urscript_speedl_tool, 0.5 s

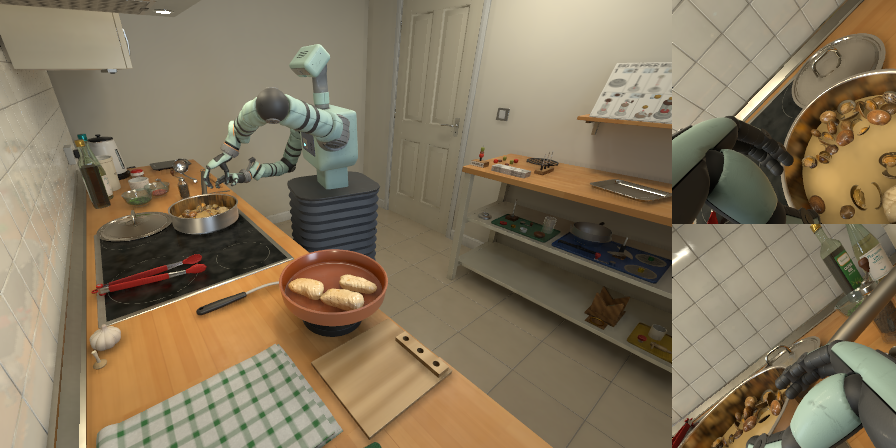R -477 434 1287, 1 10 -99, -100 0 -1, 47, tips 13 10 105, 17 69 106, 3 69 105. L -432 367 1102, -3 100 5, 82 -1 57, 43, tips 12 -12 105, 18 -67 106, 4 -68 105. Base. Camera 1437, 0 44 90, 100 1 0

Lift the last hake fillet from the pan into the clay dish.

speedl(in_tool([0.000, 0.001, -0.002, 0.00, 0.00, 0.00]), a=5) # right
rq_move(107) # right
set_thumb([0.000, 0.000, 0.000]) # right
set_index([0.000, 0.000, 0.000]) # right
set_middle([0.000, 0.000, 0.000]) # right
speedl(in_tool([0.175, 0.063, 0.022, 0.00, 0.06, 0.11]), a=5) # left
rq_move(119) # left
set_thumb([0.000, 0.000, 0.000]) # left
set_index([0.000, 0.000, 0.000]) # left
set_middle([0.000, 0.000, 0.000]) # left
set_base([0.000, 0.000, 0.000])
